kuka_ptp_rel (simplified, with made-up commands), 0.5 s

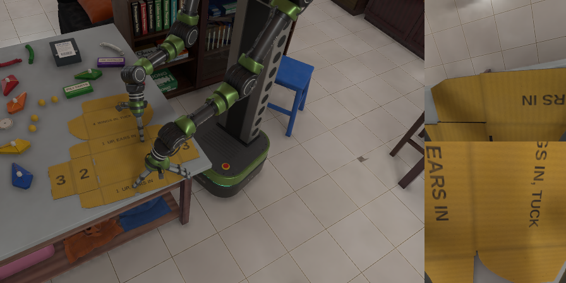R joints -10 12 82 26 -71 111, 586 -112 760, 13 -18 -98, -31 -94 13, 126, tips 0 -104 126, 12 102 129, -12 102 129. L joints -3 30 55 12 -53 139, 696 204 760, -1 22 -97, 82 -56 -13, 126, tips 0 105 125, 12 -101 129, -12 -101 129. Torso joints 618. Base. Camera 1152 743 1886, -51 -38 -77, -68 73 9

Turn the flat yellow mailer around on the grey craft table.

R: PTP_REL {A1 -3.33, A2 -10.81, A3 12.88, A4 0.34, A5 -2.80, A6 -1.37}
R: SET_thumb({thumb_x 0.0, thumb_y 1.2, thumb_z 0.3})
L: PTP_REL {A1 -5.33, A2 -6.76, A3 10.77, A4 -0.05, A5 -4.16, A6 0.60}
L: SET_thumb({thumb_x 0.0, thumb_y -1.1, thumb_z 0.6})
